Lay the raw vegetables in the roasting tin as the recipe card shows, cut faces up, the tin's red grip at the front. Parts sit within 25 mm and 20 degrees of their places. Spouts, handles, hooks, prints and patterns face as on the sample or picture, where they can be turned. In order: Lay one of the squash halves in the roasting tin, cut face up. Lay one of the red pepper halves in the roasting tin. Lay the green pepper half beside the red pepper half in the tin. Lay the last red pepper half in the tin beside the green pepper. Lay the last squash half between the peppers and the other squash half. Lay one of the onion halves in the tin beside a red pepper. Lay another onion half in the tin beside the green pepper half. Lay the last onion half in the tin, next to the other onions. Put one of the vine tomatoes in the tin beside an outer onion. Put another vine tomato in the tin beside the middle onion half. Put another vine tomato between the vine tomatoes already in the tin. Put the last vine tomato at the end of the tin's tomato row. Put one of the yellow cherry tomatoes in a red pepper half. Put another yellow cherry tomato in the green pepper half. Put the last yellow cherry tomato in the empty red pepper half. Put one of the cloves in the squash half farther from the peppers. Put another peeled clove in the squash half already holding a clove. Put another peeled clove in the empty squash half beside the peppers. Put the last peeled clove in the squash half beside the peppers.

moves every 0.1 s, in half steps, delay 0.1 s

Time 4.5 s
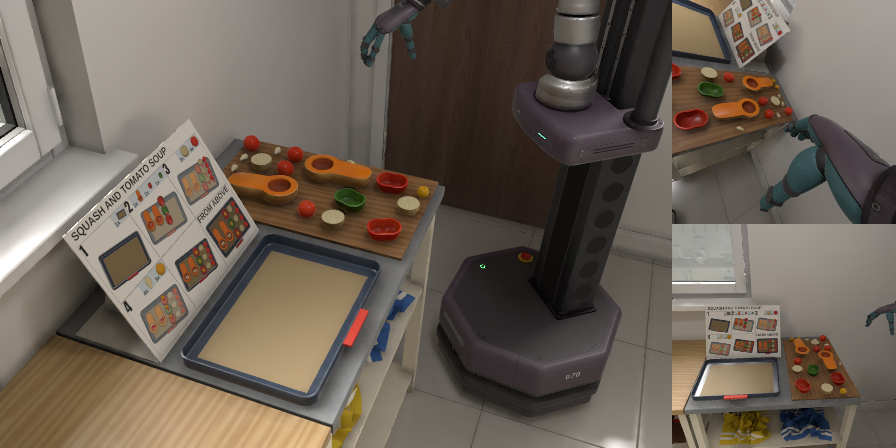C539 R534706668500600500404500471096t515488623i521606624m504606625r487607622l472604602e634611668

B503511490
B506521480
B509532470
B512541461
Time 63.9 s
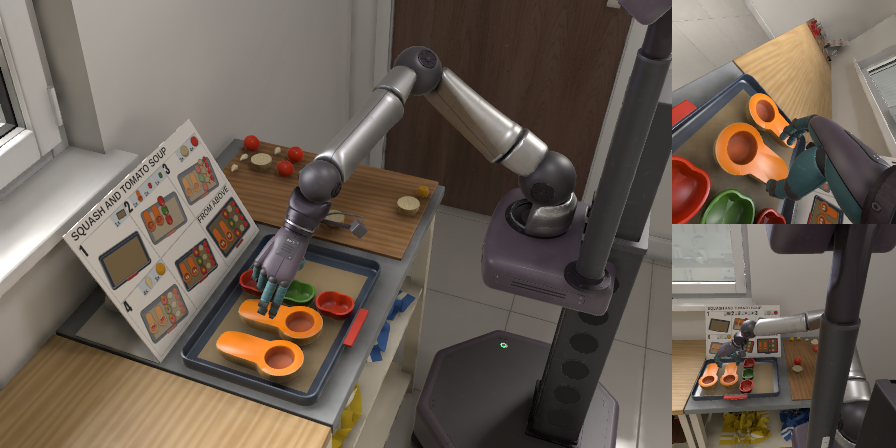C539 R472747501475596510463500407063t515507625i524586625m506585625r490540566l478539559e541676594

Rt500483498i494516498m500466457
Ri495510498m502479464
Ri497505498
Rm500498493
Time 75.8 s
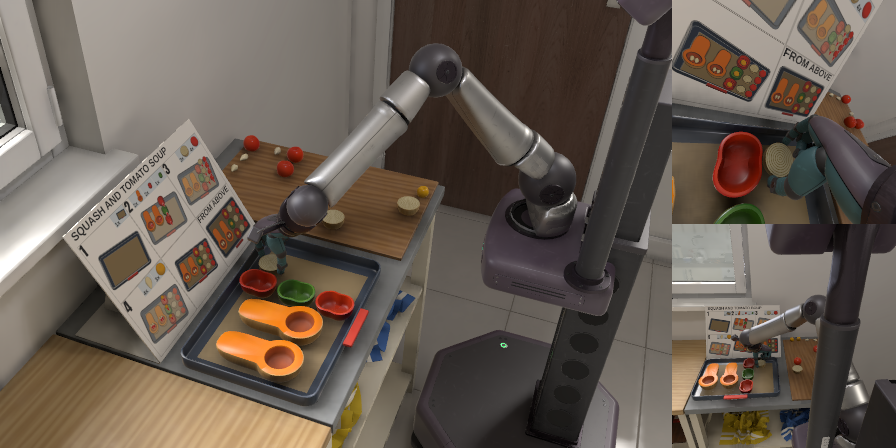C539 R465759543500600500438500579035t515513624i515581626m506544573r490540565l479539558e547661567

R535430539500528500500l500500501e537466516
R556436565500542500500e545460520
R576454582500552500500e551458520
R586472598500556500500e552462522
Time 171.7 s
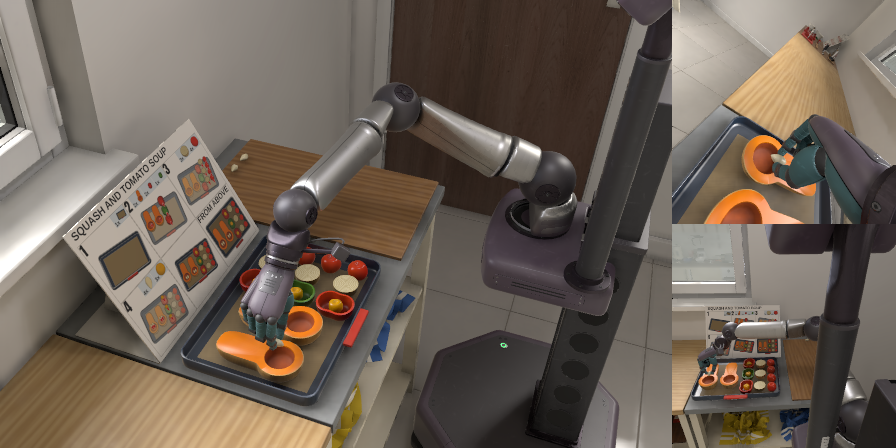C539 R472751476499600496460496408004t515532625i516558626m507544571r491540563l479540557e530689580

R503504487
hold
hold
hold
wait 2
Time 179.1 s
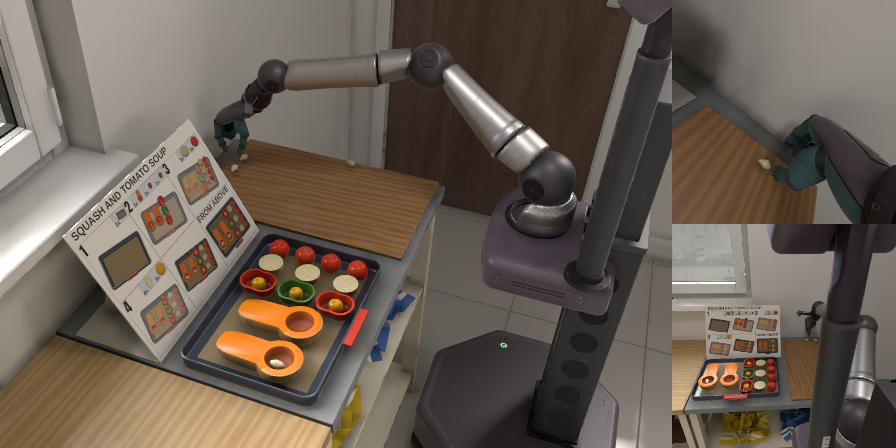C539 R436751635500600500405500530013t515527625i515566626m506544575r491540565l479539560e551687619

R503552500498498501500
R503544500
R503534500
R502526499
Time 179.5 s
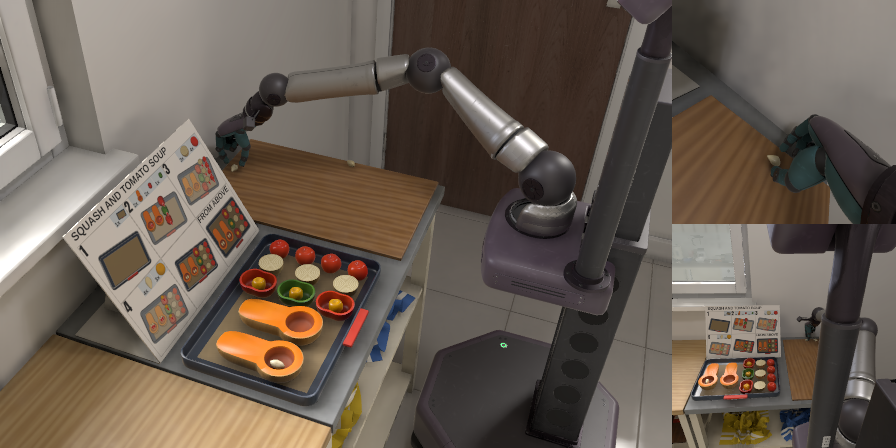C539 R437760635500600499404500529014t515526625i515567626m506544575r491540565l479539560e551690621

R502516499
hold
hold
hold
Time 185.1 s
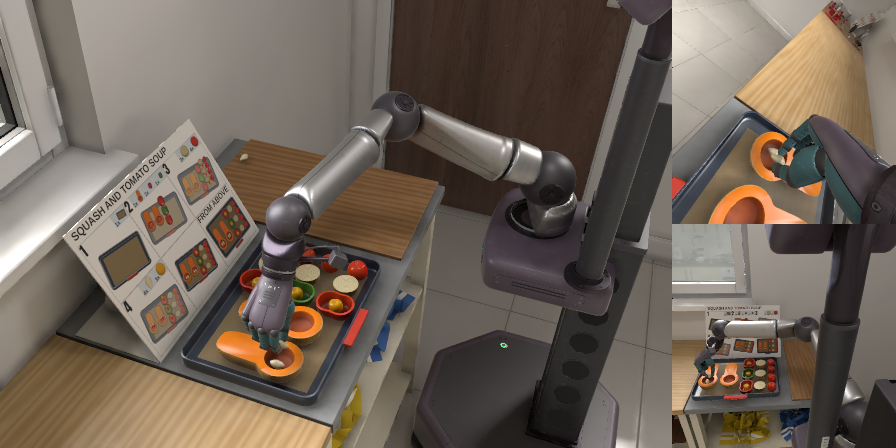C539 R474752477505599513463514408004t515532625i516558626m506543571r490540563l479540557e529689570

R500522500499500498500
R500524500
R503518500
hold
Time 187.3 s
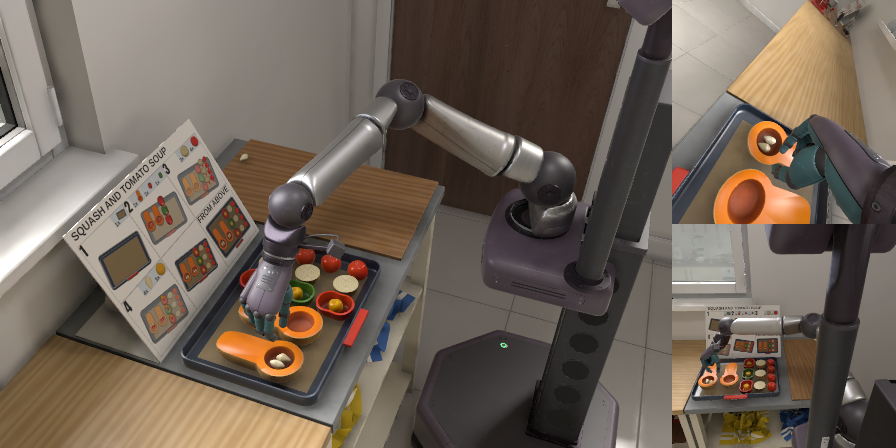C539 R472748488507599511446513417008t515530625i515563626m506543574r490540565l479540559e534680580

R492494613498570501500
R495496613498570501500
R498498613500570503500
R501498614500570503500e563434513
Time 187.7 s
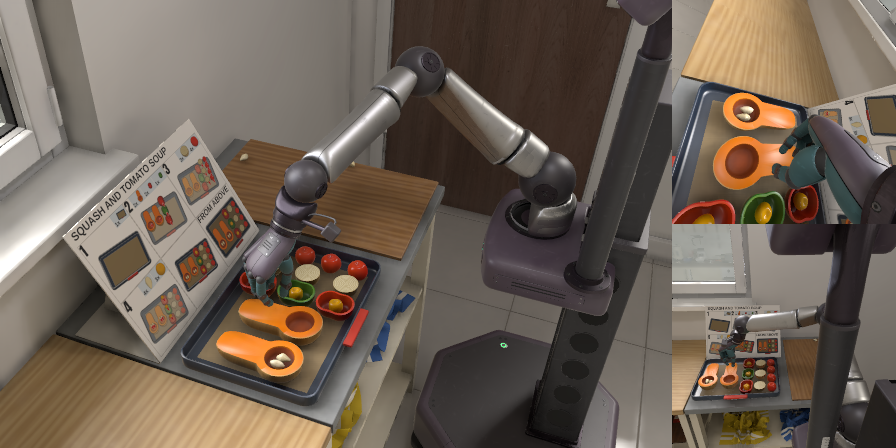C539 R471747507510599506417512445008t515530625i515563626m506544574r490540566l479539559e545667586

R502498612500570503500
R505498613500570503500
R507498611500570503500
R510496609500570503500
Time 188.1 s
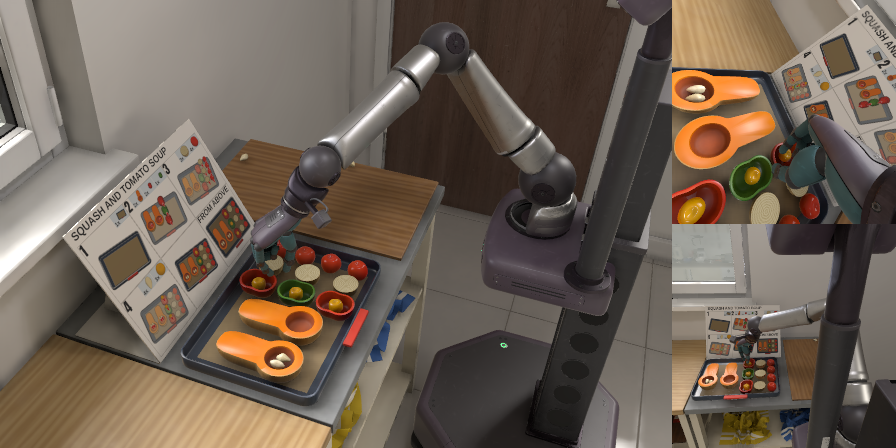C539 R471747524510599502403510479008t515530625i515563626m506544574r490540566l479540559e553659586

R511498610500570503500e543462486
R514498611501570502500e537470488
R517498611501570502500e531476487
R520498608503570503500e527480485
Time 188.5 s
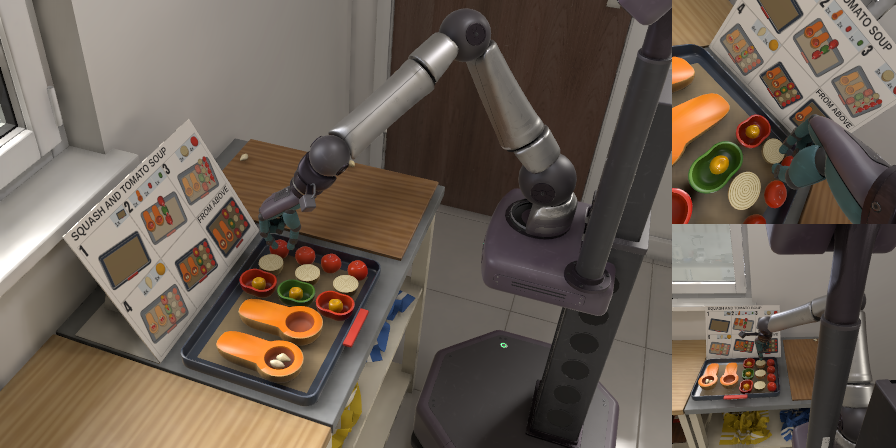C539 R472747545508600497404509525008t515530625i515563626m506544574r490540566l479540559e563651583

R521498607503570503500e522482489
R523498606503570503500e516488492
R526498606501570502500
R530498605503570500500
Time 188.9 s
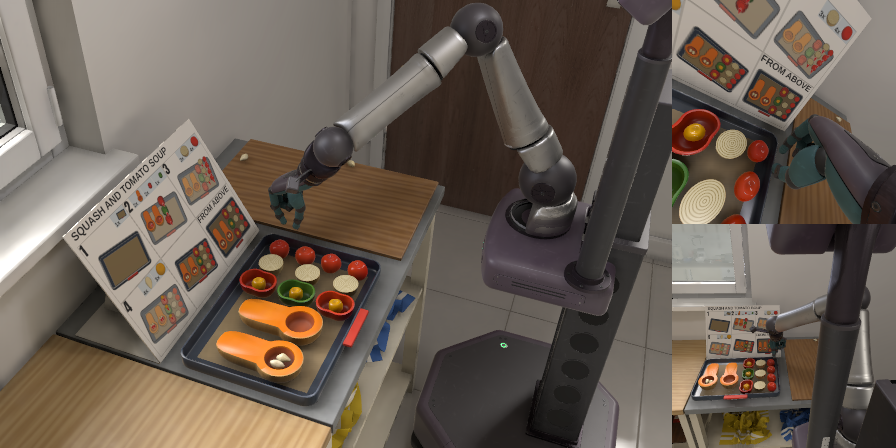C539 R475747561505600495419507558008t515530625i515563626m506544574r490540566l479540559e566648582

R533498605503570500500
R534498604503570500500
R534498604504568502500
R537498602504568502500e496504511
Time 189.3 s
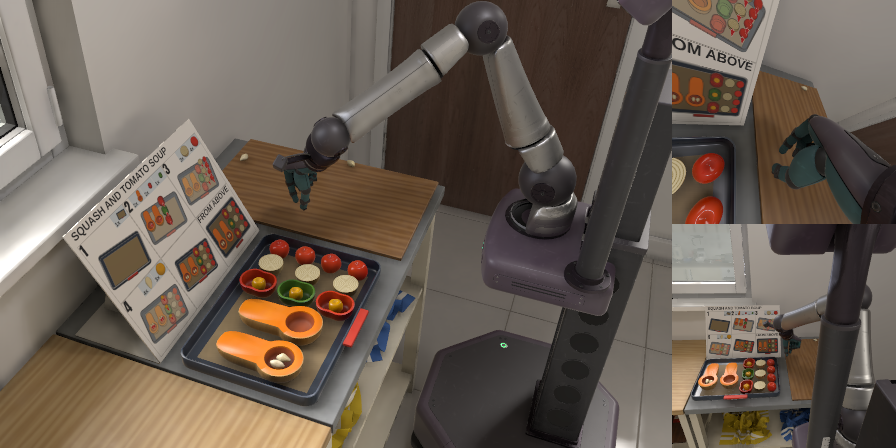C539 R480747579503600495450506586008t515530625i515563626m506544574r490540566l479540559e567647581

R540498602503570500500
R543500602503570500500
R545500601503570500500
R547500601504570499500
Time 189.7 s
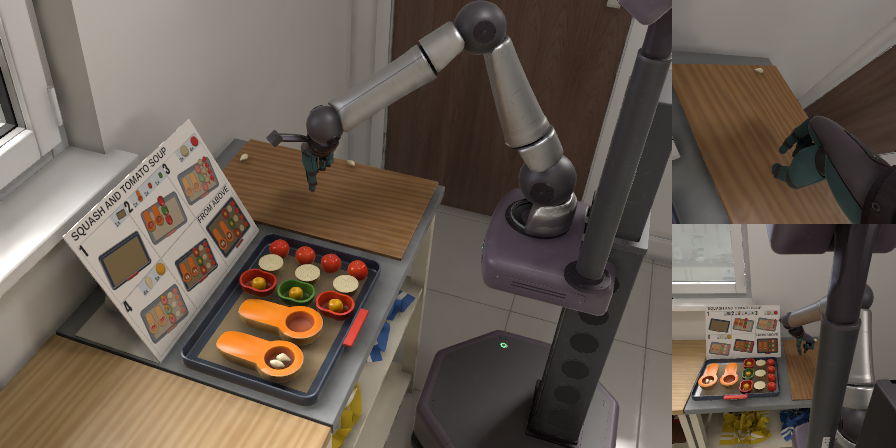C539 R486747597500600496489504599008t515530625i515563626m506544574r490540566l479540559e567648583

R549498600502570499500
R552498600502570499500e487516529
R553498599502568499500e488518533
R556500599503568497500e488520536
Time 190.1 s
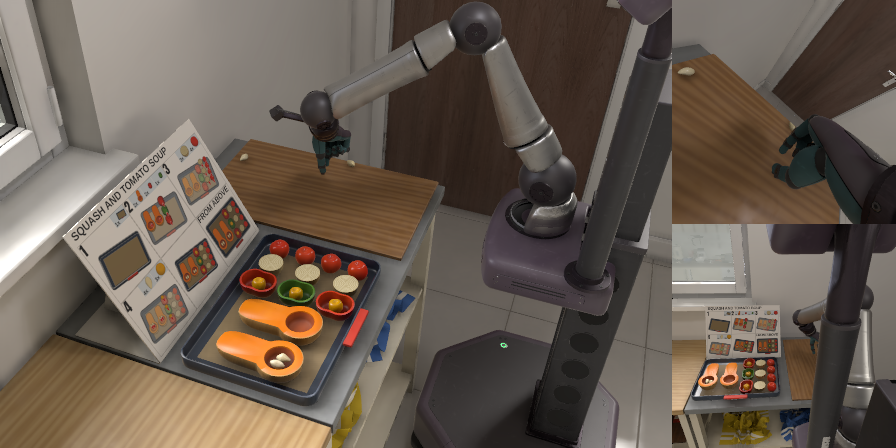C539 R495747616499600497536503593008t515530625i515563626m506544574r490540566l479540559e565650588

R558500598503568497500
R557504591503566497500
R553504583502560499500
R542508564502548499500
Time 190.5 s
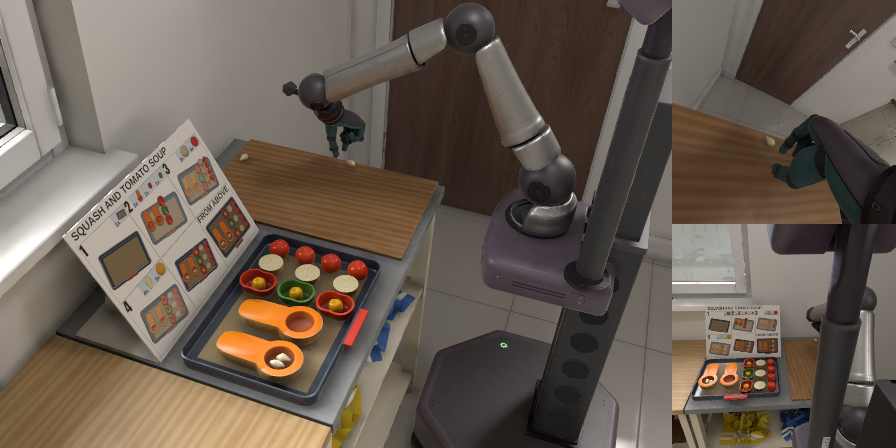C539 R505748633499600499570501572008t515530625i515563626m506544574r490540566l479540559e563654593

R529508544502534499500
R516508523
hold
hold
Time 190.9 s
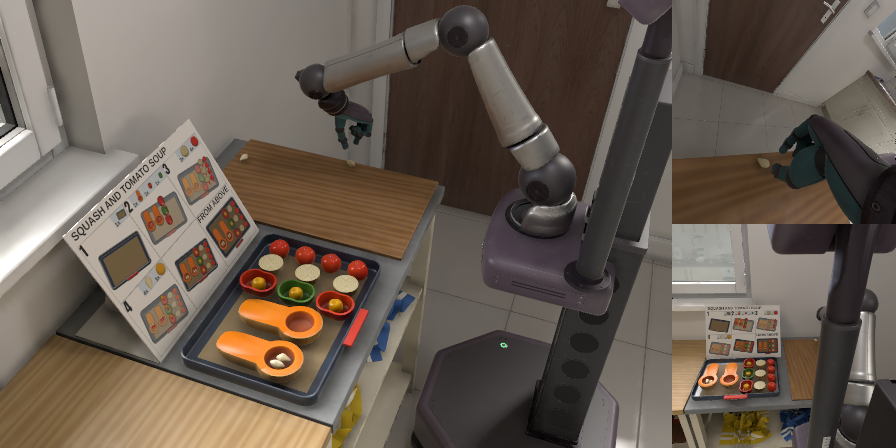C539 R510749640500600500582500557008t515530625i515563626m506544574r490540566l479540559e562656596

R502498499500500500500
hold
R502500499t500495500i500505500
R502510499
R502524499
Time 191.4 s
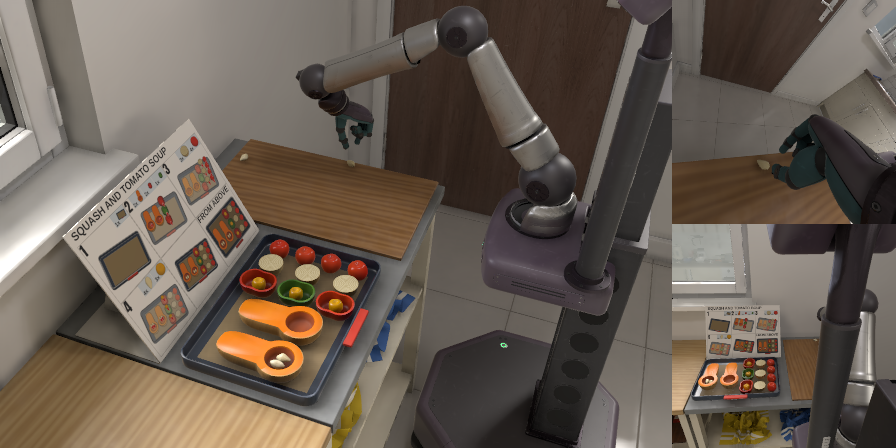C539 R510750640500600500582500557013t515527625i515566626m506544574r490540566l479540559e562656596

R502540499
R502550499500498500500e484518516
R502550499
R503544500
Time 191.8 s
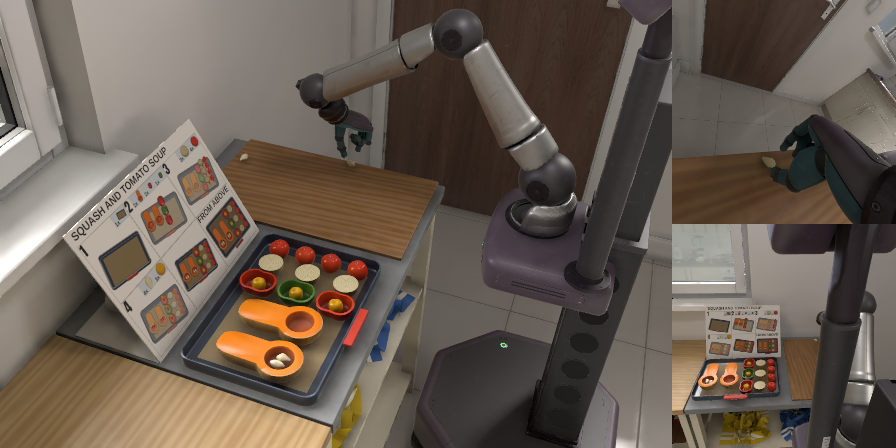C539 R510756640500600500582500557015t515526625i515568626m506544574r490540566l479540559e560658597

R501534502
R503528500
hold
R502508499
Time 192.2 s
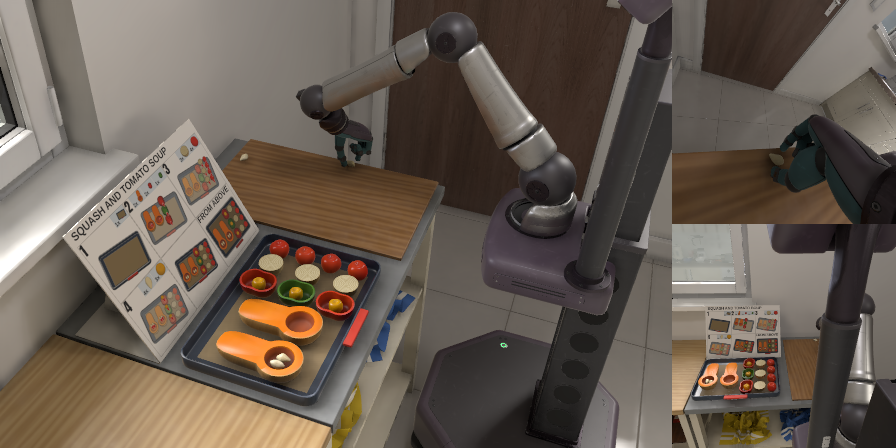C539 R510763640500600500582500557015t515526625i515568626m506544574r490540566l479540559e557661599

hold
hold
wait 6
Rt500508500i500495500
hold
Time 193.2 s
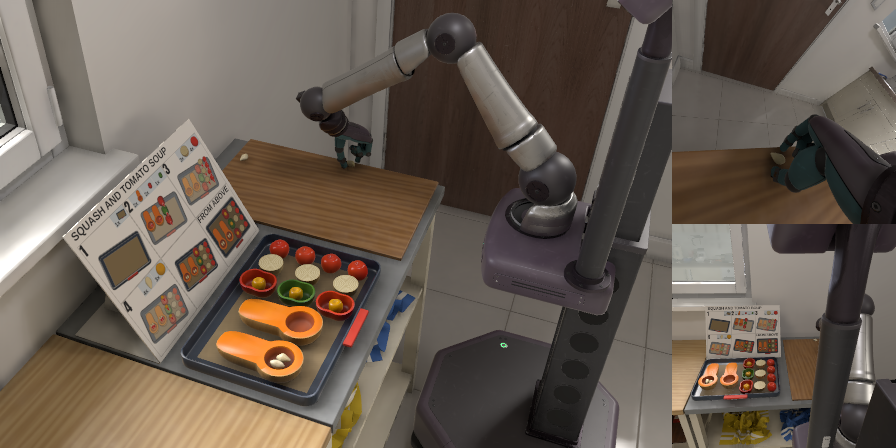C539 R510763640500600500582500557015t515526625i515568626m506544574r490540566l479540559e557661599

Ri500494500
Rt500506500i500494500
Rt500506500i500494500
Rt500504500i500498500
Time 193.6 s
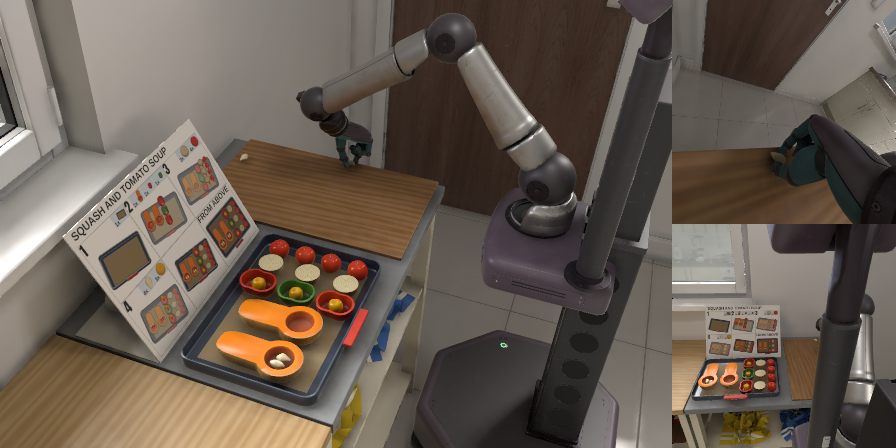C539 R510763640500600500582500557003t515534625i515561626m506544574r490540566l479540559e557661599

Rt501504498i501496498m500500499r500500499l500500499
Rm500500498r500500498l500500498
R502492499t500503498m500500497
R502474499i500497499r500501498
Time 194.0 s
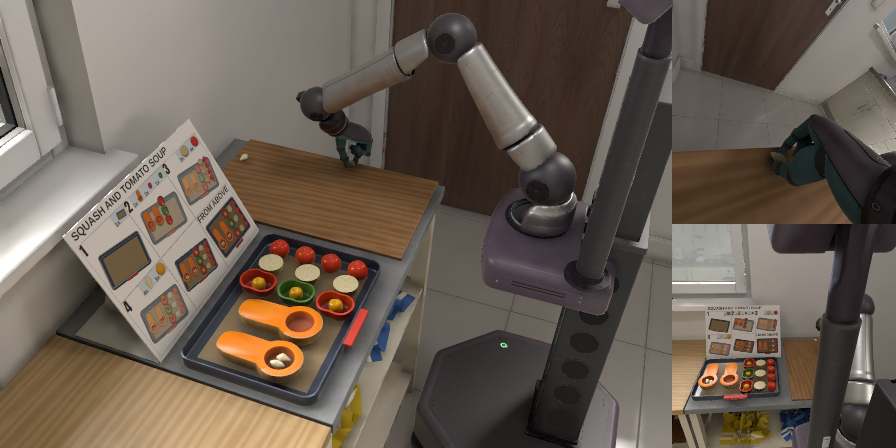C539 R510763640500600500582500557003t515534625i516560625m506544573r490540564l478540558e557661599

R492454491500492500500
R478438479500476500500
R458436462500458500500
R440446443500444500500
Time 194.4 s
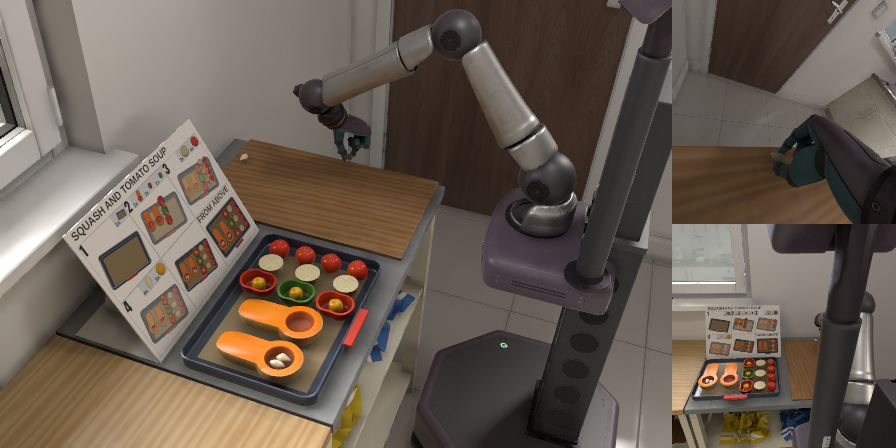C539 R506754637500600500575500566003t515534624i516560625m506544571r490541563l478540557e560657595

R428462429500434500500e507484468
R424478420501432502500e501488470
R425486416503430500500e498492473
R427492415501430502500
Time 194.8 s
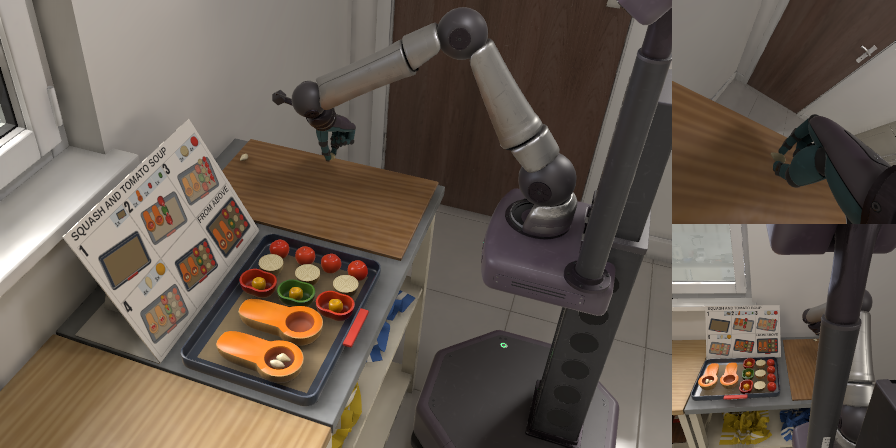C539 R493749625500600501543499590003t515534624i516560625m506544571r490541563l478540557e561654590

R431496414500430500500
R437500415500430500500
R441498414501432502500
R447498411501430502500
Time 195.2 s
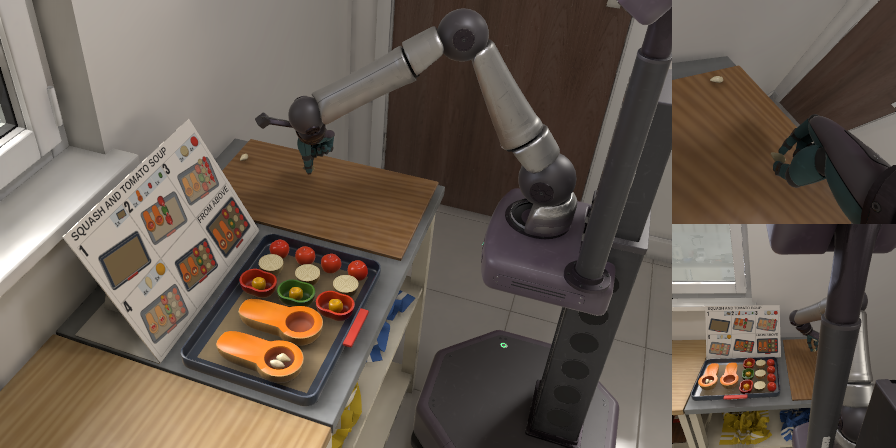C539 R482749610500600501503499600003t515534624i516560625m506544571r490541563l478540557e560653585

R450498412501430502500e504494489
R454500411501430502500e505494493
R459500410501432502500e505496496
R464498410501432502500
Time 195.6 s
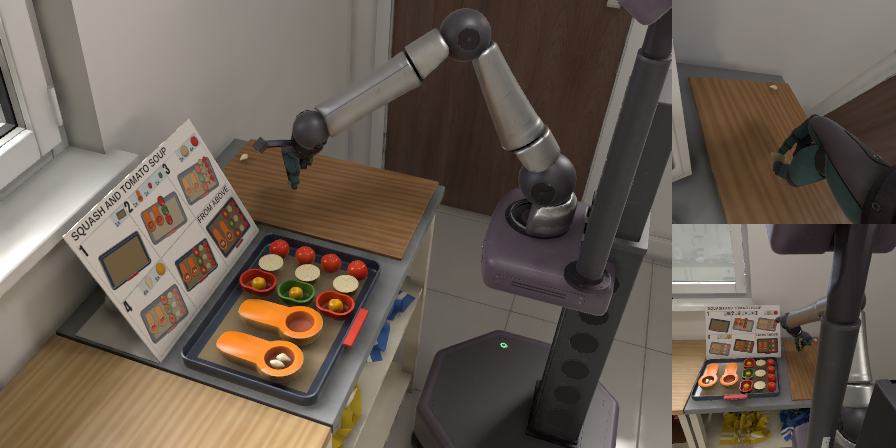C539 R474749596500600502467498594003t515534624i516560625m506544571r490541563l478540557e561652584

R469496409498430501500
R473496408498430501500
R477498407498430501500
R482500406501432502500
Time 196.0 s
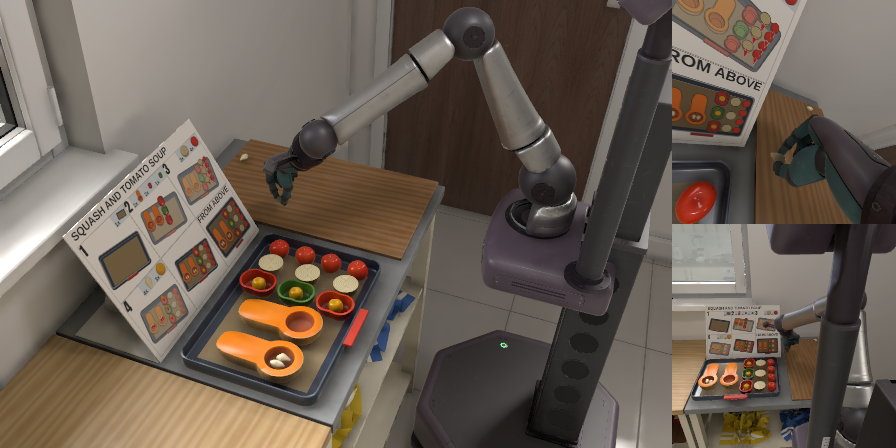C539 R467749578498600502428498569003t515534624i516560625m506544571r490541563l478540557e562651583

R485498406501432502500
R489498405500430503500e500504516
R493498404498430501500e498508523
R499498405498430501500e493512526
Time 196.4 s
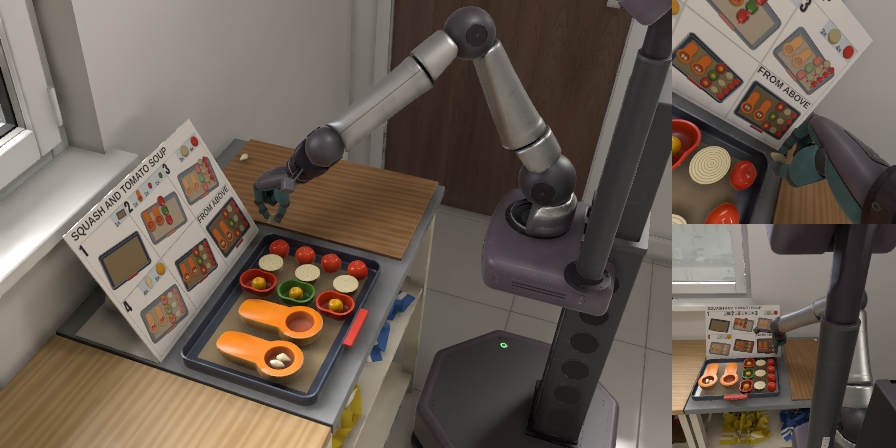C539 R465749563497600502408497539003t515534624i516560625m506544571r490541563l478540557e563651583

R503498404498432501500e490514526
R508498403500432503500e486520530
R511500400498430501500
R515500399498430501500
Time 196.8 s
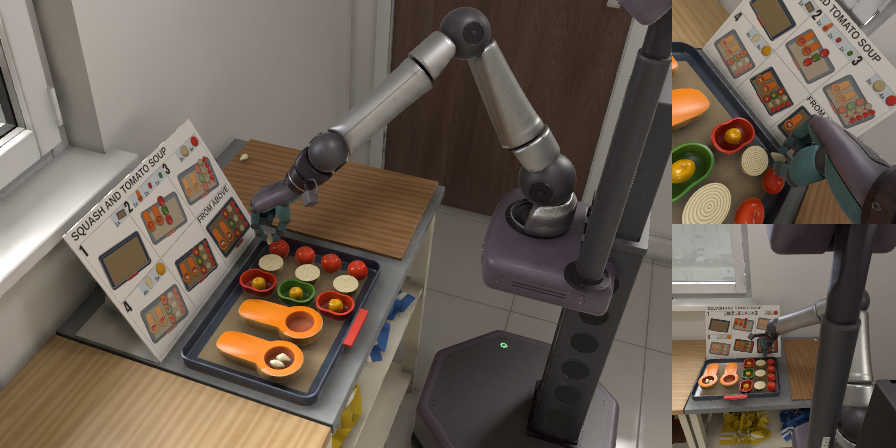C539 R465749544496600500400496493003t515534624i516560625m506544571r490541563l478540557e560654589

R518498399498430501500
R525498399498430501500
R529496398498430501500
R532498398498430501500e447578546
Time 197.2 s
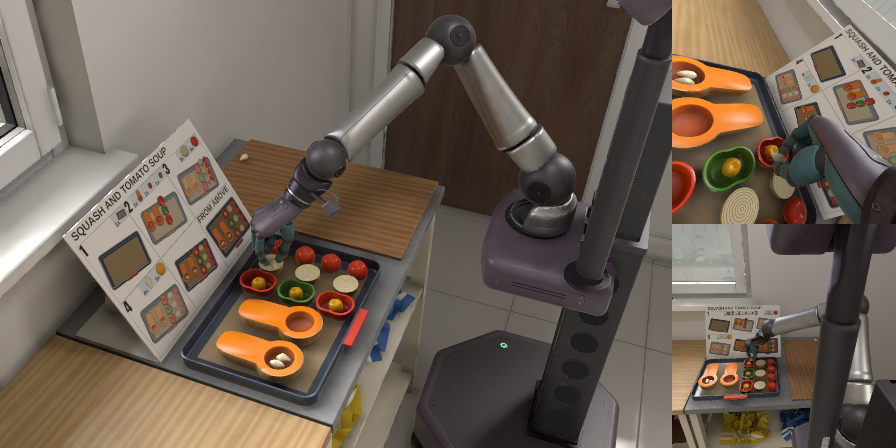C539 R468749528496600499409496458003t515534624i516560625m506544571r490541563l478540557e556660595

R537498397498430501500e441586536
R541500396498430501500e437592524
R544502399498434501500e438590507
R545506403498436501500t501504499m500500499r500500499l501500499
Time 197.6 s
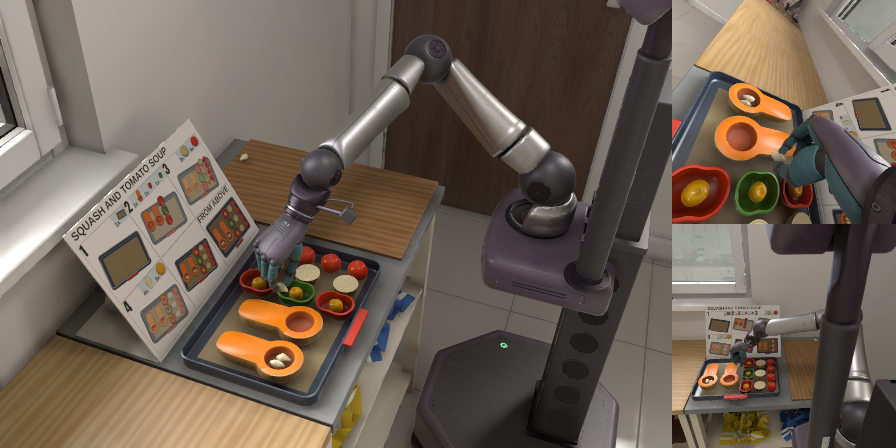C539 R474749510497600497434495425003t515534624i516560625m506544571r490541563l478540557e547673601

R540510420498446501500
R531514443498460501500
R520512468500474500500
R510508487
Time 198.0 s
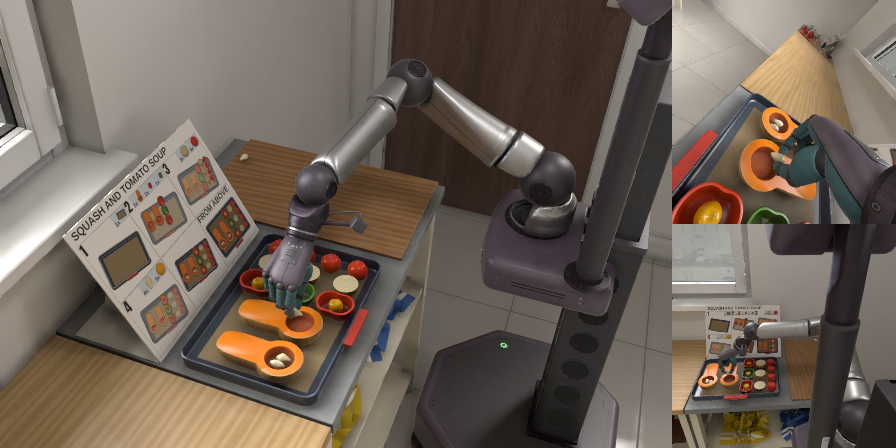C539 R480751497497600495460495409003t515534624i516560625m506544570r490541562l479540557e538686600

R505502496
hold
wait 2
R503508500
R504518502
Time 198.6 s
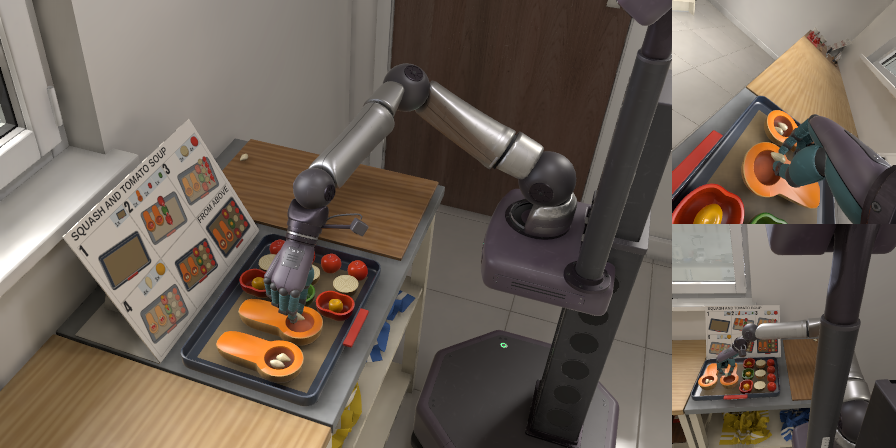C539 R481752496498600496463495407003t515534624i516560625m506544570r490541562l479540557e536688599

R504526502
R503524503
R501516502
hold
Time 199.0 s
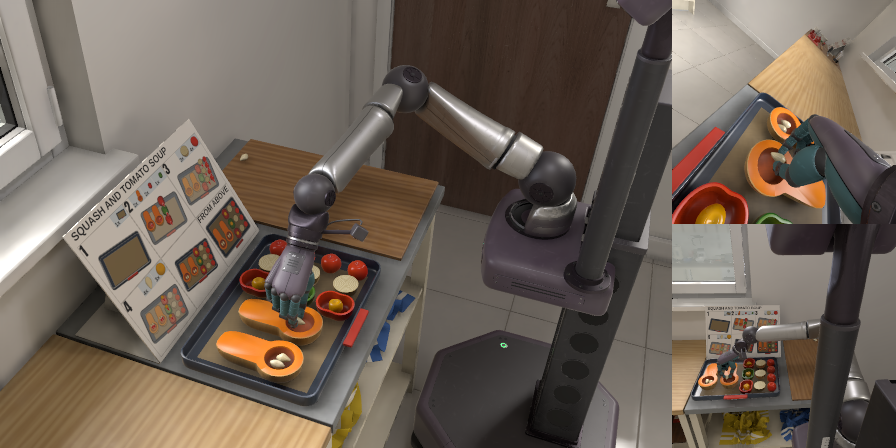C539 R481756496498600496463495407003t515534624i516560625m506544570r490541562l479540557e536690599

hold
hold
Rt501503500i500498500
Rt500501500i500499500
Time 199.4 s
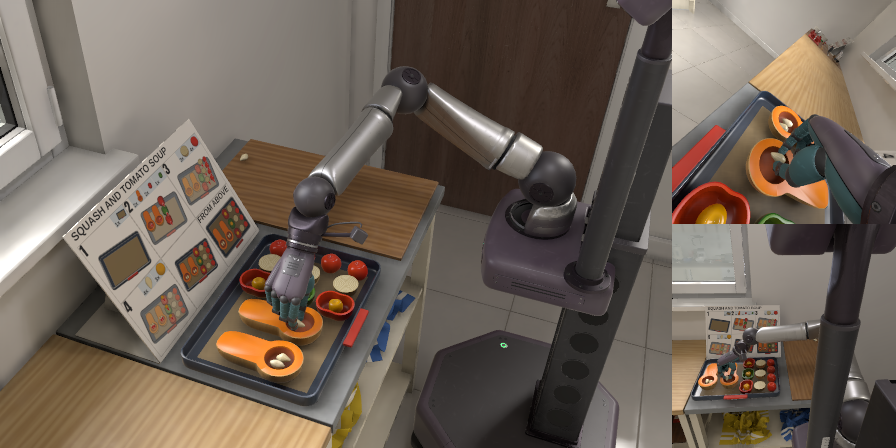C539 R481757496498600496463495407003t515534624i515561625m506544570r490541562l479540557e536690599

Rt500499500i500501500
Rt500498500i500502500
hold
Rt500499500i500501500
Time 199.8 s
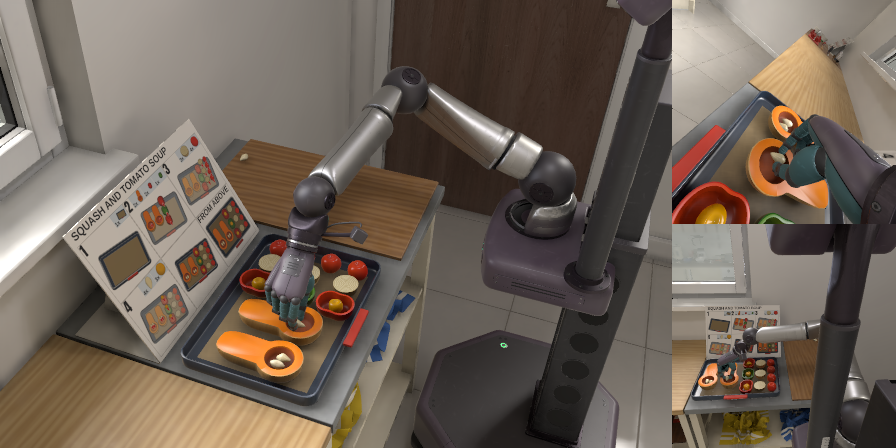C539 R481757496498600496463495407005t515533625i516562626m506544570r490541562l479540557e536690599

Rt500498500m500500501r500500501
Rl500500501
R503496500m500500502r500500502l500500502
R504480502m500500502r500500502
R505464509499502498500m500500502r500500502l500500502
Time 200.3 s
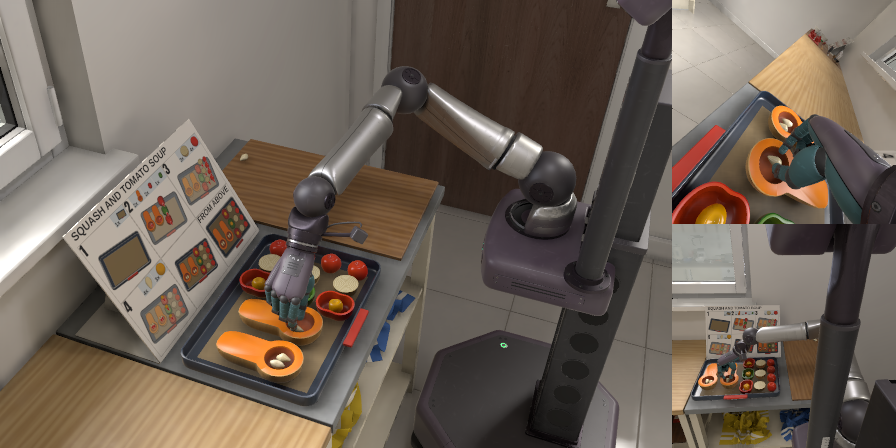C539 R481756496498600496463495407007t515531625i516562626m506544572r490541564l479539558e536690599

R506452542500510500500m500500502e528472531
R510452580500522500500r500499501e552458556
R511462620500536500500e578442575
R511476642500544500500e592436577
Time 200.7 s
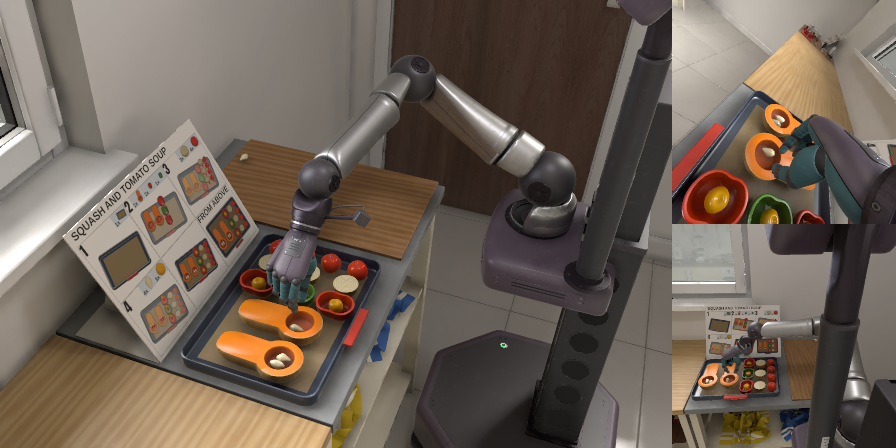C539 R482748507497600496453495412007t515531625i516563626m506544574r490540566l479539559e544683606

R509490651502550499500e600434568
R504496655502550499500
R498498655502552499500
R494500656502552499500
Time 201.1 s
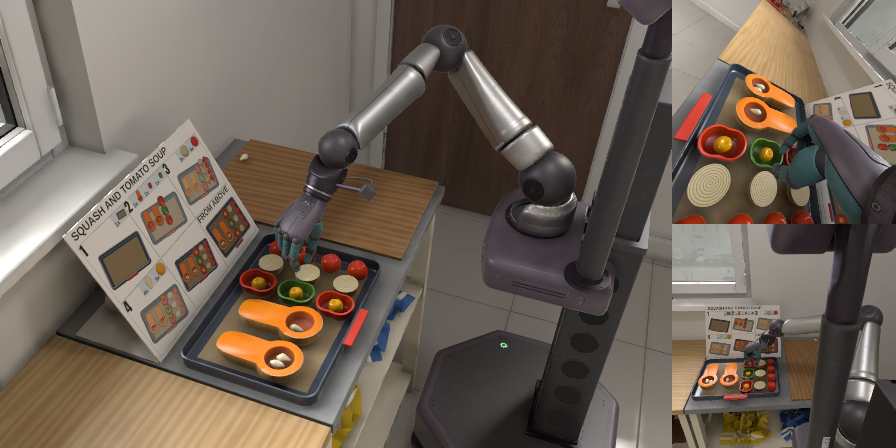C539 R482747533497600497429495429007t515531625i516563626m506544574r490540566l479539559e561672617

R488500655502552499500e582456523
R484500653500552497500e571464517
R479498653500554497500e557470510
R473498652502554499500e546472499
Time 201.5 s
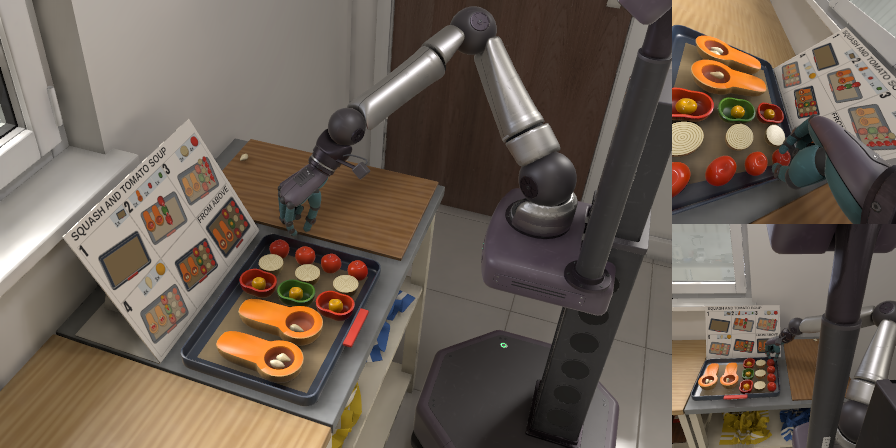C539 R480747560497600498411497455007t515531625i516563626m506544574r490540566l479539559e574665620

R466498650502554499500
R462498648502554499500
R456498648502554499500
R452498646502552499500e491498492
